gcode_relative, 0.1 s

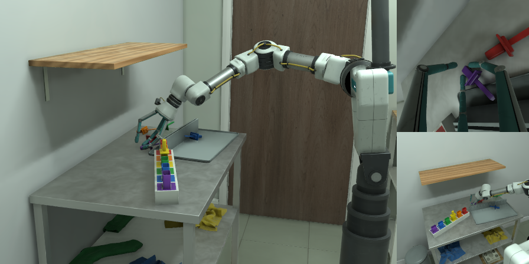R 879 -136 26, 57 21 -79, -74 -29 -61, 34, tips 0 -23 199, 20 12 200, -20 11 199. Base. Camera 292 1532 567, 20 -94 -27, -98 -21 1

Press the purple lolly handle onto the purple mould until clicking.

G91 G1 X0.2 Y-0.4 Z-0.6 A0.0 B0.0 C0.0 S33.6
